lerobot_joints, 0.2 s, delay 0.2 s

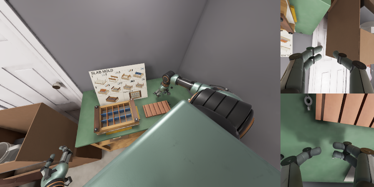R joints -14 57 93 57 -73 -73, 381 -517 886, 8 1 -100, 25 97 3, 26, tips 0 -22 130, 12 20 130, -12 21 130. L joints -45 2 142 -2 -32 -85, 394 241 1042, 91 0 -42, -1 100 -2, 28, tips 0 23 145, 12 -22 146, -12 -22 146. Torso joints 833. Base. Camera 108 -48 1586, 46 -38 -80, -63 -77 0
{"right_j1.pos": -13.8, "right_j2.pos": 56.8, "right_j3.pos": 92.6, "right_j4.pos": 56.7, "right_j5.pos": -73.0, "right_j6.pos": -73.2, "right_grip.pos": 20, "right_thumb_x.pos": 0.0, "right_thumb_y.pos": -22.2, "right_thumb_z.pos": 129.6, "right_index_x.pos": 11.5, "right_index_y.pos": 20.5, "right_index_z.pos": 130.4, "right_middle_x.pos": -11.5, "right_middle_y.pos": 20.8, "right_middle_z.pos": 130.3, "left_j1.pos": -45.1, "left_j2.pos": 2.2, "left_j3.pos": 141.7, "left_j4.pos": -1.7, "left_j5.pos": -31.6, "left_j6.pos": -85.4, "left_grip.pos": 22, "left_thumb_x.pos": 0.0, "left_thumb_y.pos": 23.3, "left_thumb_z.pos": 145.1, "left_index_x.pos": 11.5, "left_index_y.pos": -21.7, "left_index_z.pos": 146.2, "left_middle_x.pos": -11.5, "left_middle_y.pos": -21.7, "left_middle_z.pos": 146.1, "t1.pos": 832.8, "forward.pos": 0.0, "left.pos": 0.0, "turn_left.pos": 0.0}

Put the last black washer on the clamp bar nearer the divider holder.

{"right_j1.pos": -7.4, "right_j2.pos": 59.6, "right_j3.pos": 76.9, "right_j4.pos": 62.6, "right_j5.pos": -73.0, "right_j6.pos": -59.8, "right_grip.pos": 20, "right_thumb_x.pos": 0.0, "right_thumb_y.pos": -21.8, "right_thumb_z.pos": 129.6, "right_index_x.pos": 11.5, "right_index_y.pos": 20.1, "right_index_z.pos": 130.4, "right_middle_x.pos": -11.5, "right_middle_y.pos": 20.9, "right_middle_z.pos": 130.2, "left_j1.pos": -45.1, "left_j2.pos": 2.1, "left_j3.pos": 141.6, "left_j4.pos": -1.6, "left_j5.pos": -31.6, "left_j6.pos": -85.4, "left_grip.pos": 22, "left_thumb_x.pos": 0.0, "left_thumb_y.pos": 23.3, "left_thumb_z.pos": 145.1, "left_index_x.pos": 11.5, "left_index_y.pos": -21.8, "left_index_z.pos": 146.1, "left_middle_x.pos": -11.5, "left_middle_y.pos": -21.8, "left_middle_z.pos": 146.1, "t1.pos": 832.8, "forward.pos": 0.0, "left.pos": -0.1, "turn_left.pos": 0.0}
